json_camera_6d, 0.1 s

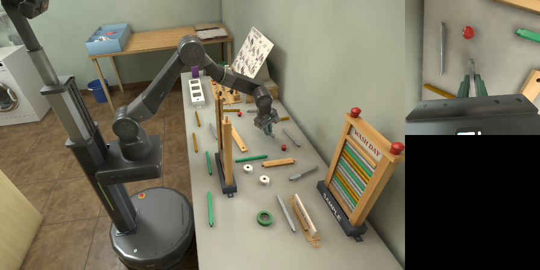R 334 -18 1197, 31 65 69, -80 57 -19, 14. Base. Camera 814, -9 -78 -62
{"arm": {"position": [0.334, -0.018, 1.197], "rotation": [0.518, 0.494, -0.699, -0.798, 0.574, -0.186], "gripper": 0.014}, "base": [0.000, 0.000, 0.000]}

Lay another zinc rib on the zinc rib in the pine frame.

{"arm": {"position": [0.312, -0.047, 1.148], "rotation": [0.518, 0.494, -0.698, -0.798, 0.573, -0.186], "gripper": 0.000}, "base": [0.000, 0.000, 0.000]}
